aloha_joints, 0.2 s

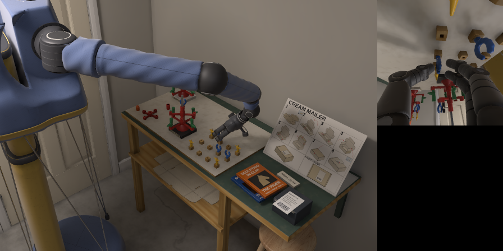R joints 85 44 -121 77 -46 40 -65, 773 -301 71, -23 56 -79, -96 -26 10, 24, tips 0 -24 176, 15 22 178, -15 22 178. Torso joints 882. Base. Camera -224 -1682 1300, 42 71 -57, 86 -51 -1
[1.489, 0.772, -2.108, 1.338, -0.811, 0.700, -1.129, 0.16, 0.000, -0.024, 0.176, 0.015, 0.022, 0.178, -0.015, 0.022, 0.178, 0.882, 0.000, 0.000, 0.000]

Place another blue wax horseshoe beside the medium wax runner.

[1.479, 0.769, -2.107, 1.331, -0.804, 0.695, -1.131, 0.16, 0.000, -0.024, 0.176, 0.015, 0.022, 0.178, -0.015, 0.022, 0.178, 0.883, 0.000, 0.000, 0.000]
